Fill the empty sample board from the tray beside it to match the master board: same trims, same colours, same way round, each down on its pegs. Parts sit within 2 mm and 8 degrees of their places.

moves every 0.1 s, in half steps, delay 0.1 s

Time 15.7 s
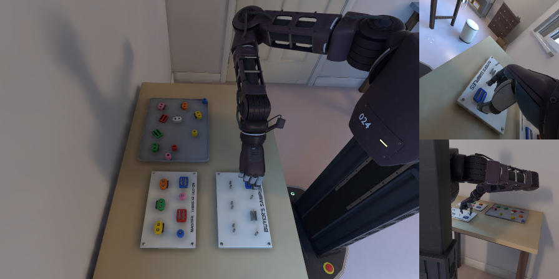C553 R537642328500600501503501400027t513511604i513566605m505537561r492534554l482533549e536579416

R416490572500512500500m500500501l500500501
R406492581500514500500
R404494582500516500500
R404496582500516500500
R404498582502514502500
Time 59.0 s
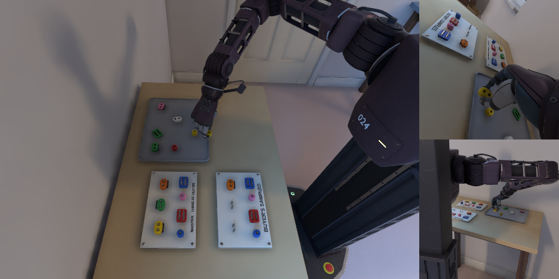C553 R507640361500600500470500405010t512524604i514555605m505537553r492535548l482534544e548566430

R523496415498432500500
R523496415500432500500
R523496415500432502500
R525498415500432502500
R525498417500432500500
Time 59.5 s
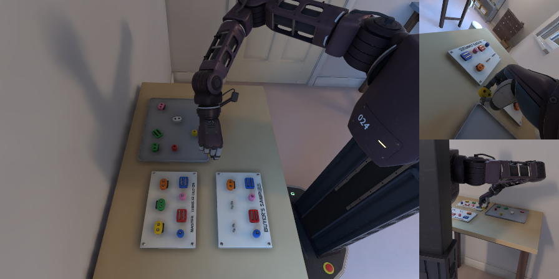C553 R513640341500600500525500403010t512524604i514555605m505538553r492535547l482534543e534570415

R525498417500432500500e445512407
R523500417500432500500
R523500415500432500500
R523504417500432500500t503514496m500500499r500501499l500501499
R523502417500434502500
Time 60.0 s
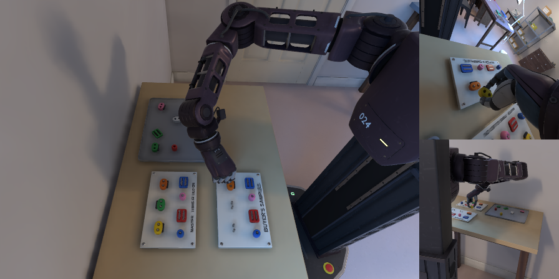C553 R518640321501600500573500432010t513524604i514555605m505538553r492535547l482534543e523573392

R525502417500434502500e477510380
R525502417500434502500e486506376
R525504417500434500500e495496367
R522506423500440500500e505494371
R520506434500448502500e511488384
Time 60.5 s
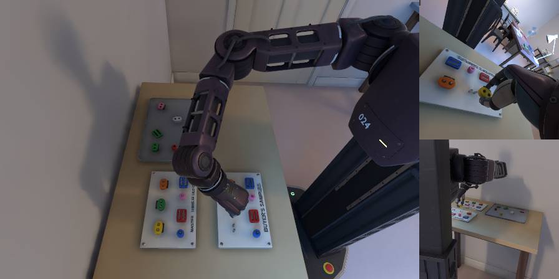C553 R523641302501600500598499479010t514524604i514555605m505538552r492536547l482535542e520575361

R515506450500460502500e514488409
R510506465500470502500e514490431
R505504481500484502500e509496461
Re503496482
hold
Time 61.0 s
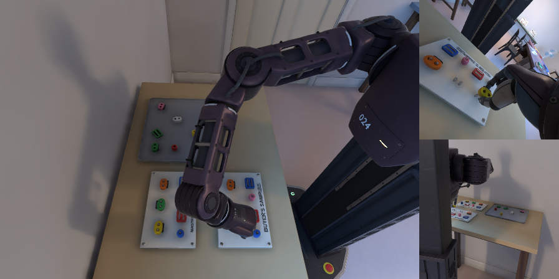C553 R525642294500600500600500501010t514524604i514555605m505538552r492536547l482535542e523573347

R502498500500500500500
hold
hold
R500510498500502500500
R500520500500504500500
R500522500500504500500
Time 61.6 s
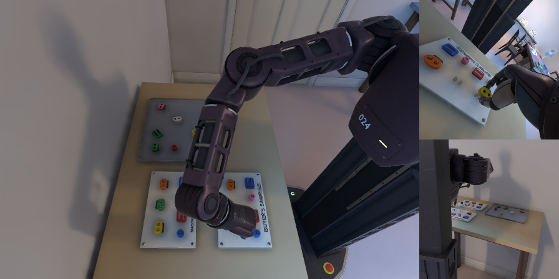C553 R525644294500600500600500500010t514524604i514555605m505538552r492536547l482535542e523574347

R500518500
R502516498
R502516498
R502514500
R502512500
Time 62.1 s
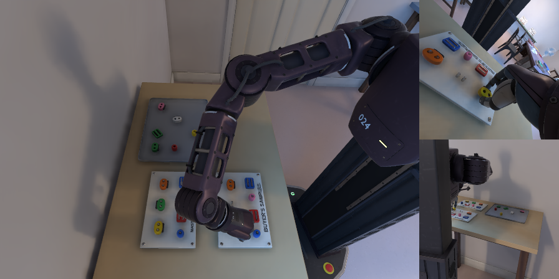C553 R525648294500600500600500499010t514524604i514555605m505538552r492536547l482535542e524577346

hold
hold
hold
Rt501507498i500493498
Rt500501500i500500501
Rt500498500i500502500
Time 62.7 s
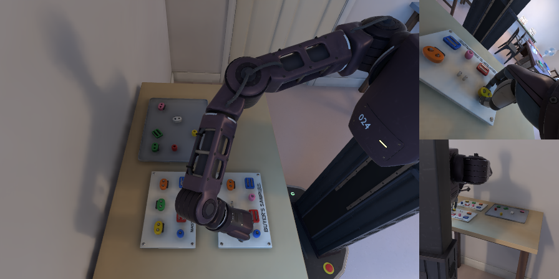C553 R525649294500600500600500499011t514523604i514555605m505538552r492536547l482535542e524578346

Rt500496500i501505500
R502492498t500495500i500507500m500499502r500500501l500500501
R502482498t499495500i499507500m500499506r500498505l500498504
R502468500t499497500m500499507r500499504l500499503
R500462502500502500500i499501500m500499506l501498505
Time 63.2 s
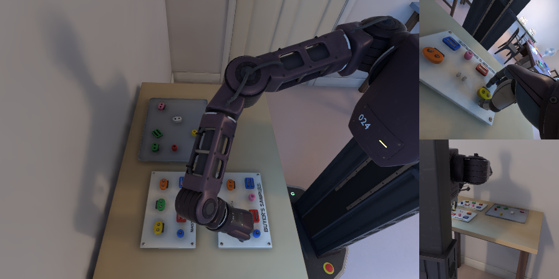C553 R525647294500600500600500499020t513517604i513563606m505536556r492534549l482534545e523576347

R492468509500514500500m500500504r500500502e490474521
R482480519500528500500i500499500m500501503l501499503e487478536
R470488533500546500500m500501502r500500502e484482564
R462492542500560500500l500500501e484488580
R457492547500566500500r500500502l500500501e487488587
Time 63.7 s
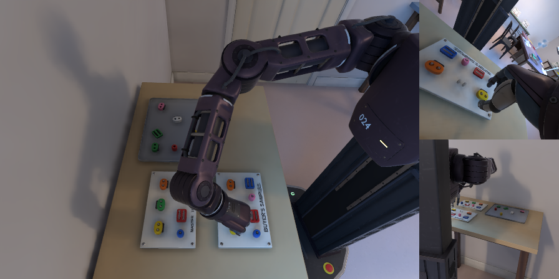C553 R520642298500600500598500478021t513516604i513563606m505537562r492534553l482532549e520571358

R457494547500568500500e492484588
R457494547500568500500r500500502
R457496547500568500500
R457496547500568500500
R457498547500568500500e509498577
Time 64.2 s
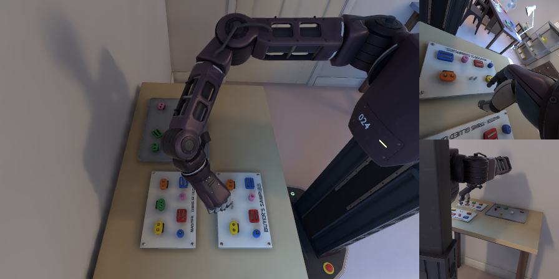C553 R510640310500600500571500430021t513516604i513563605m505537562r492534555l482532550e520568378

R457498547500568500500
R459498546500566500500
R459498546500566500500
R457500547502566500500
R457500547502566500500
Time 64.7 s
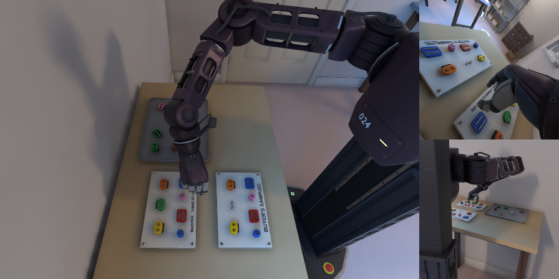C553 R499640321500600500523500403021t513516604i513563605m505537562r492534555l482532550e523565394

R457500545500568502500e515482541
R457502545500568502500e516482537
R457502547500568500500e513480529
R455502547500568500500e509476518
R457502545500568500500e505472507
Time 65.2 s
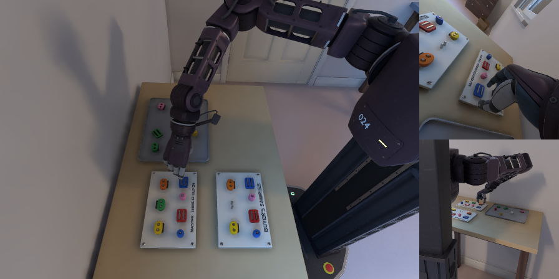C553 R488641333500600500468500405021t513516604i513563605m505537562r492534555l482532550e526560401

R460504544500566500500e506488511
R460506542500564500500e512520526
R457506545502566500500e516546537
R453506548502570502500
R453506548502570502500
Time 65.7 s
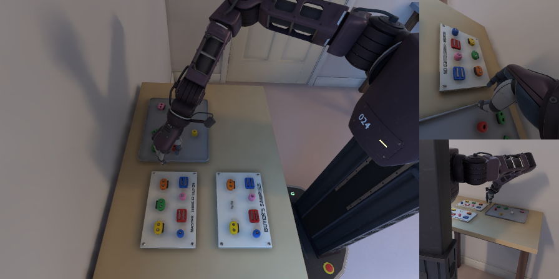C553 R478642344501600500424501435021t513516604i513563605m505537562r492534555l482532550e529565406

R455506547500570502500
R460508542500562500500
R465508538500556500500
R475510528502542500500
R482508519502532502500
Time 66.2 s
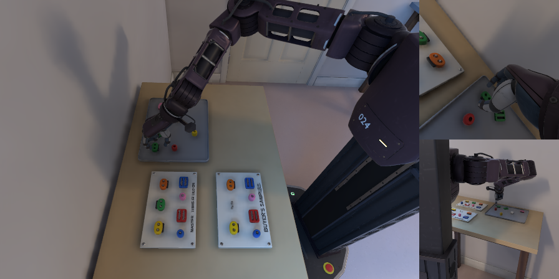C553 R468644354501600500402501481021t513516604i513563605m505537562r492534555l482532550e529570406

R490506510502518502500e495502491
hold
hold
hold
hold
hold
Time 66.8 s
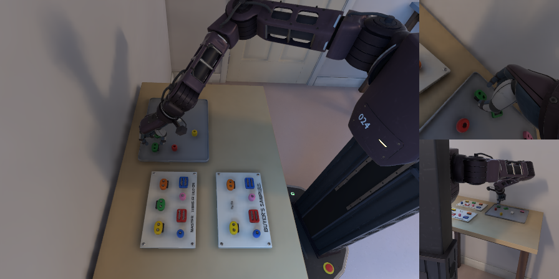C553 R466645357500600500400500492021t513516604i513563605m505537562r492534555l482532550e528570405

R502514500500504500500
R502528500500508500500
R502532500
R502522498
R502510500
hold
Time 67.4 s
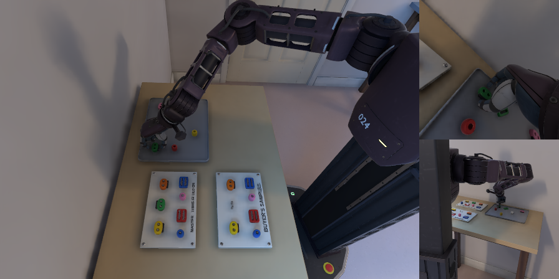C553 R466651357500600500400500496021t513516604i513563605m505537562r492534555l482532550e528574403

hold
hold
Rt500505500i500495500
R502498498
Rt500505500i500494500
Rt500504500i500494500
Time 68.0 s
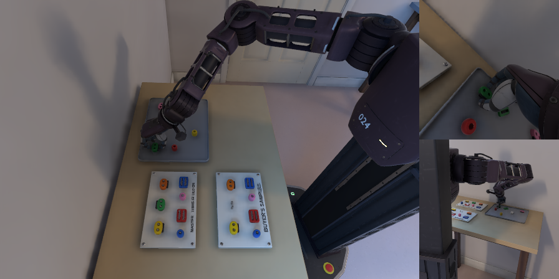C553 R466651357500600500400500496015t513520604i513559606m505537562r492534555l482532550e528574404

Rt500504500i500494500
R502498498t500501500i500496500
R502490498t500505499i501494498
R502480500t501511497i502489496m500500497r500500498l500500498
R500468500t501516495i502485495
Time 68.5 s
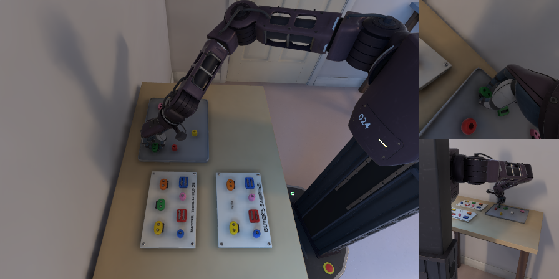C553 R466650357500600500400500496012t513522605i513555606m505537562r492534555l482532550e528573404

R503462496500498500500r500500498l501500498
R512466490500486500500m500500497r500500498l501501498
R521476483500472500500r500500498
R533484475500452500500m500500497r499500498l500500498e511478520
R540488467500440500500e509478518
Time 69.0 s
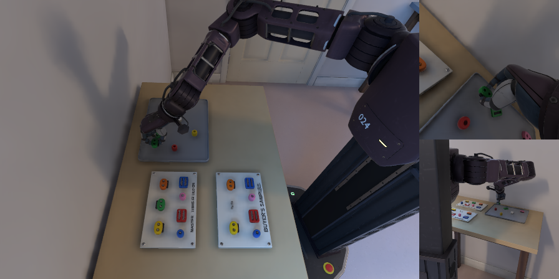C553 R468643355500600500401500484010t513524604i513555605m506537557r492534552l483533547e529569407

R545488461500432500500t501514496m500500497r500500498l500500498e506472513
R547492462500432500500e503478509
R547488462498430500500e503484509
R547492464498432500500i503485495m500501498r500501498l500501499e503496507
R547494462500432500500e501504504
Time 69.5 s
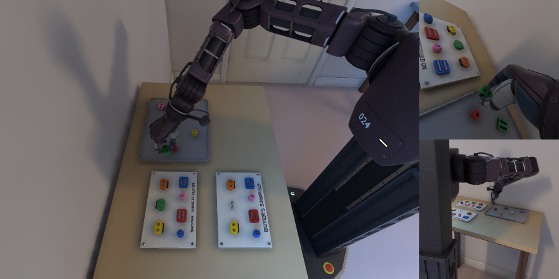C553 R478641347500600500425500434010t513524604i513555605m506537554r492534550l482533544e530565410

R545494461500432498500e498514498
R545494461500430498500e497518495
R547494462500430498500r499501499l500501499
R547494462500430500500
R548494460498428500500
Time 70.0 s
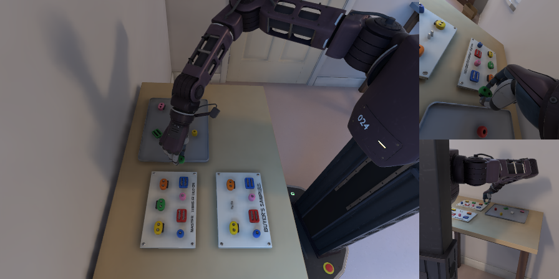C553 R489640338500600501471501404010t513523604i514555605m506538553r491536548l482535543e530569408

R547498462498428500500
R547500464500430500500
R547500462500432500500e483512460
R547498462500432500500
R545498461500432500500
